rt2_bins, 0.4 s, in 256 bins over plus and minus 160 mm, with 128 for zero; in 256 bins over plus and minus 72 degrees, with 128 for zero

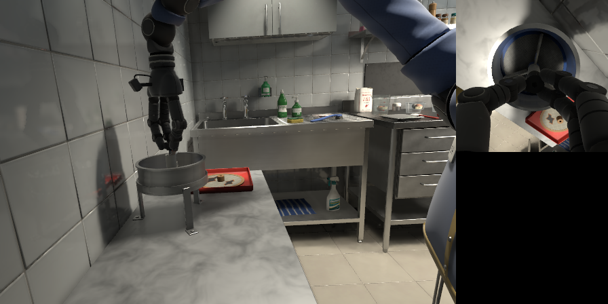R 753 7 1027, 0 0 -100, 88 -47 0, 16, tips 0 -19 176, 15 20 177, -15 19 178. Camera 345 583 1147, 39 -89 -22, -92 -39 -5

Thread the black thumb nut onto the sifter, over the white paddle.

0 128 128 122 128 128 128 253 128 128 128 128 128 128 128 128 128
